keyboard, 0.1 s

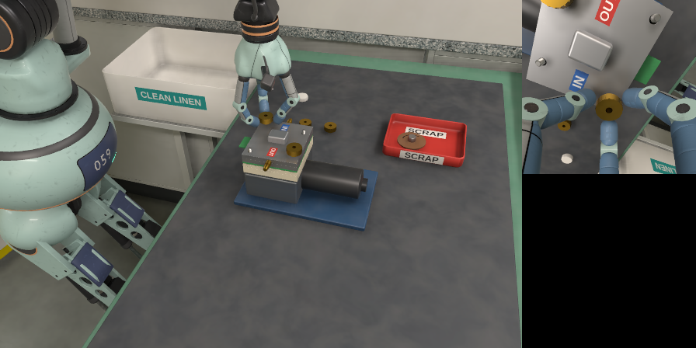R -18 468 701, 1 100 0, -91 1 41, 30, tips 0 -23 146, 20 12 146, -20 12 146. Base. Camera 603, -4 66 75, 100 6 0

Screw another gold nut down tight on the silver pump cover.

> x8 thumb 0 2 0 index -2 -1 0 middle 2 -1 0
